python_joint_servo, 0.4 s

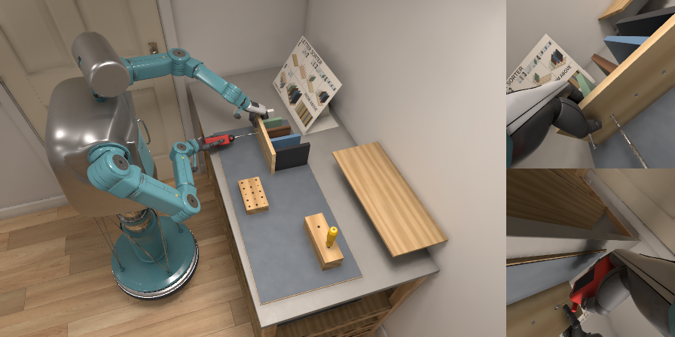R joints 43 8 -89 99 -28 -57 -39, 445 115 67, 100 4 -6, -7 86 -50, 35, tips 5 21 123, 22 69 125, 4 73 126. L joints 83 29 -91 81 42 -60 66, 631 147 95, 5 0 -100, -100 0 -5, 10, tips 16 -34 124, 22 -58 126, 4 -59 125. Torso joints 325. Base. Camera 302 -980 1219, 16 61 -78, 97 -26 0
right.servo_j([0.749, 0.143, -1.555, 1.731, -0.489, -0.992, -0.673])
right.gripper.move(0.035)
right.move_thumb(0.005, 0.021, 0.123)
right.move_index(0.022, 0.069, 0.125)
right.move_middle(0.004, 0.073, 0.126)
left.servo_j([1.441, 0.510, -1.591, 1.418, 0.741, -1.039, 1.150])
left.gripper.move(0.010)
left.move_thumb(0.016, -0.034, 0.124)
left.move_index(0.022, -0.058, 0.126)
left.move_middle(0.004, -0.059, 0.125)
torso.move(0.325)
base.move(0.000, 0.000, 0.000)

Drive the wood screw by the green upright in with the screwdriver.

right.servo_j([0.759, 0.138, -1.548, 1.723, -0.464, -0.992, -0.683])
right.gripper.move(0.021)
right.move_thumb(0.007, 0.052, 0.113)
right.move_index(0.020, 0.048, 0.118)
right.move_middle(0.005, 0.059, 0.121)
left.servo_j([1.441, 0.511, -1.591, 1.422, 0.741, -1.040, 1.151])
left.gripper.move(0.000)
left.move_thumb(0.020, -0.067, 0.107)
left.move_index(0.019, -0.033, 0.114)
left.move_middle(0.005, -0.048, 0.120)
